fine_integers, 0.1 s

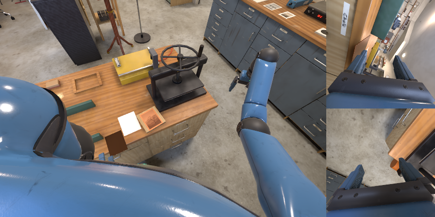R 682 -216 224, 0 0 -100, 0 100 0, 94. L 128 368 44, 74 67 -10, -10 25 96, 71. Camera 94 24 821, 48 18 -86, 35 -94 0
68218,-21561,22442,27,-31414,12,9400,12752,36797,4389,5481,18389,14909,7098

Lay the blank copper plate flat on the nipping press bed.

68230,-21573,22427,27,-31415,11,9400,12144,35203,3711,7511,18099,14677,7121
